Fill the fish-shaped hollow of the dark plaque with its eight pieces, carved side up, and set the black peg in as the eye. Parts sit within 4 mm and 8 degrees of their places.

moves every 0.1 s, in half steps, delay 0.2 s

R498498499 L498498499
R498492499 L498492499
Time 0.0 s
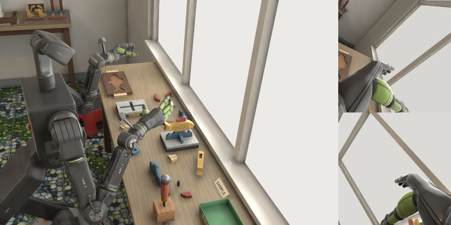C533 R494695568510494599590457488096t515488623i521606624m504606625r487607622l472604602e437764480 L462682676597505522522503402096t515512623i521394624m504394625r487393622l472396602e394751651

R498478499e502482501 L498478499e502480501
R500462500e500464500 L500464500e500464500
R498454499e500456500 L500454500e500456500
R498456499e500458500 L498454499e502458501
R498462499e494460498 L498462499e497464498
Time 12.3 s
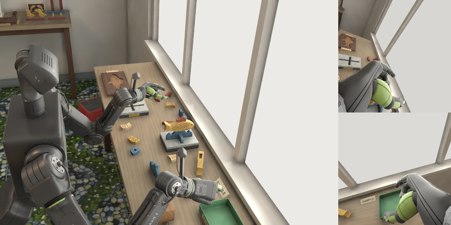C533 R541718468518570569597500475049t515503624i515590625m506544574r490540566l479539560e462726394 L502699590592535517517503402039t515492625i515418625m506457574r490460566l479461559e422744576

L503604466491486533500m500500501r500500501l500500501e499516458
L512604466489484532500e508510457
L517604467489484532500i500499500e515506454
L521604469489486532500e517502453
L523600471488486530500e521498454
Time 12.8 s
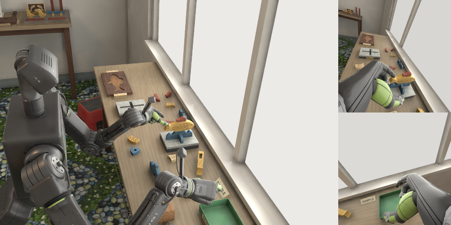C533 R541718468518570569597500475049t515503624i515590625m506544574r490540566l479539560e462726394 L503729580574563526531503405033t515487625i515420625m506456574r490460567l478461560e421749565

L523596471488486530500e525494455
L519586476489488526500e525492461
L517572482490490520500e524488482
L514556487492492514500e523486498
L510538494493496509500e516488500
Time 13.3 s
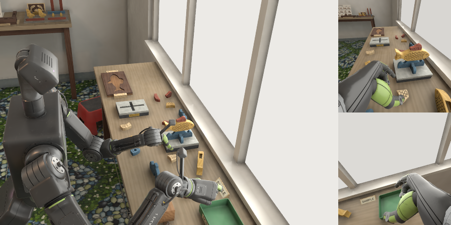C533 R541718468518570569597500475049t515503624i515590625m506544574r490540566l479539560e462726394 L508756572551582527543503410033t515486625i515420625m506457574r490460567l478461560e426748553

L504518499
L500504500
L498498499500500500500
hold
hold
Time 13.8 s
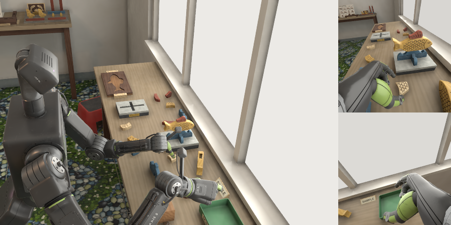C533 R541718468518570569597500475049t515503624i515590625m506544574r490540566l479539560e462726394 L510764571545586525545503411033t515486625i515420625m506457574r490460567l478461560e430746552

hold
hold
L497496503
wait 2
L498498501
hold
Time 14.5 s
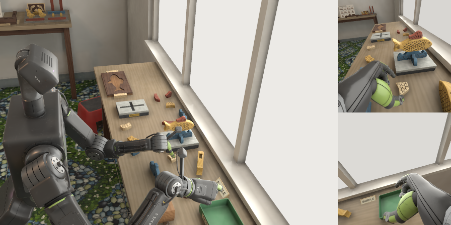C533 R541718468518570569597500475049t515503624i515590625m506544574r490540566l479539560e462726394 L510764571545586525545503411033t515486625i515420625m506457574r490460567l478461560e430746552

hold
L506510508
L513524514500502500500
L514530516
L511530513
L506526508
L503520505
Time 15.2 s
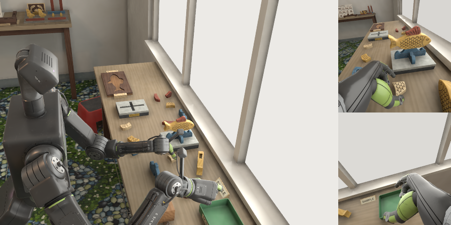C533 R541718468518570569597500475049t515503624i515590625m506544574r490540566l479539560e462726394 L513769574545586525544503410033t515486625i515420625m506457574r490460567l478461560e430746553

hold
hold
hold
L498502499t500495500i500505500
hold
L500502500t500495500i500505500
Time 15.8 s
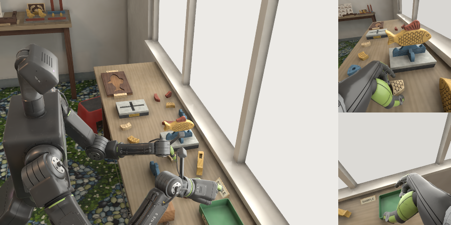C533 R541718468518570569597500475049t515503624i515590625m506544574r490540566l479539560e462726394 L514773574545586525544503410033t515486625i515420625m506457574r490460567l478461560e430746553

L500502500t500496500i500505500
L498502501t500496500i500505500
Lt500496500i500505500
L498500501t500496500i500505500
Lt499500500i500501500
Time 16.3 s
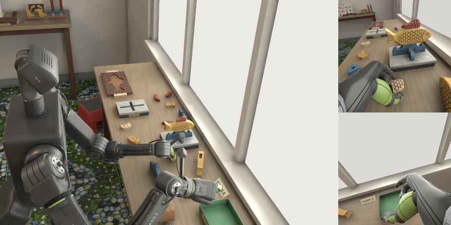C533 R541718468518570569597500475049t515503624i515590625m506544574r490540566l479539560e462726394 L514774574545586525544503410023t515480625i515427625m506457574r490460567l478461560e430746552

Lt500495499i501504499m500500499r500500499l500500499
L498496501500502500500t500492498i501508498m500500497r500500497l501500497
L494476500500506500500
L487456501498512499500t500491498i500509498m500500497r500500497
L477448500498524499500m500500497r500500497l501500497e474512534
